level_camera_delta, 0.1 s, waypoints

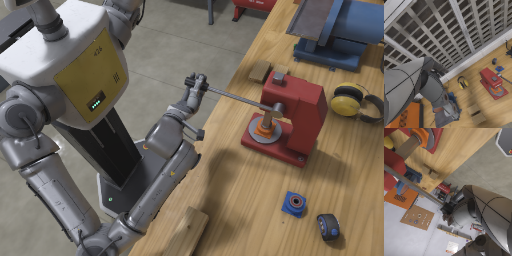R -26 569 542, 39 -43 81, 5 89 45, 0, tips 18 46 131, 23 57 133, 7 51 131, -11 54 131. L 196 165 721, 0 100 0, -88 0 47, 104, tips 9 10 133, 25 -112 135, 6 -113 135, -11 -113 131. Camera 1714, -8 84 54, 100 9 0

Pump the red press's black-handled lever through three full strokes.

R498518498496500493500t503529485i498480491m499496497r500495498 L500500499500500500500
